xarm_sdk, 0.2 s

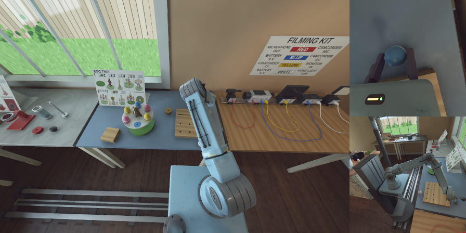R 720 -50 35, 55 -9 -83, -16 -99 0, 50. Base. Head 2 53. Camera 14 187 776, 61 2 -80, 4 -100 0
arm.set_servo_cartesian([720.3, -50.0, 34.6, -180.0, -34.0, -9.4])
arm.set_gripper_position(587)
base.move(0.0, 0.0, 0.0)
head.move(2.0, 52.7)

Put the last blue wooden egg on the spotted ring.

arm.set_servo_cartesian([720.3, -50.1, 34.5, -180.0, -34.0, -9.4])
arm.set_gripper_position(406)
base.move(0.0, 0.1, 0.0)
